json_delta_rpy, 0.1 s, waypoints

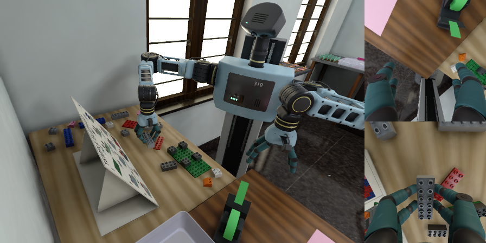R 378 -354 52, 0 0 -100, -78 63 0, 25, tips 18 -20 130, 19 21 130, -19 21 131, -19 -21 130. L 431 150 191, -1 0 -100, 19 -98 0, 112, tips 19 66 131, 19 -66 131, -19 -66 131, -19 66 131. Base. Camera 1013 76 624, -78 -33 -53, -43 90 8

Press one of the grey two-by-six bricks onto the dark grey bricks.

{"right": {"position": {"x": -14.7, "y": 47.6, "z": 13.5}, "rotation": {"roll": 0.1, "pitch": 0.5, "yaw": 38.9}, "grip": 0.09, "thumb": {"thumb_x": 0.0, "thumb_y": 23.5, "thumb_z": -10.6}, "index": {"index_x": 0.0, "index_y": -35.3, "index_z": -18.9}, "middle": {"middle_x": 0.0, "middle_y": -35.3, "middle_z": -19.9}, "ring": {"ring_x": 0.0, "ring_y": 34.4, "ring_z": -18.8}}, "left": {"position": {"x": -0.1, "y": 1.0, "z": -0.1}}, "base": {"forward": 0.0, "left": -0.2, "turn_left": 0.0}}
